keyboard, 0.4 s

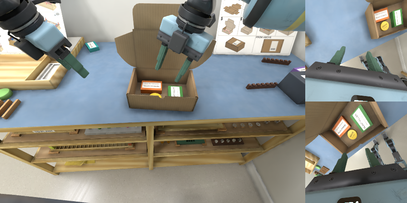R 45 223 308, -28 96 1, 82 24 -52, 55. L -212 212 305, 22 95 22, 82 -5 -57, 64. Base. Camera 1267, 0 75 66, 100 0 0

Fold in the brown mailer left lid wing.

R> d58 r39 w26 k14 e16 j19 x6 L> d24 r35 w55 i4 e28 l5 x15
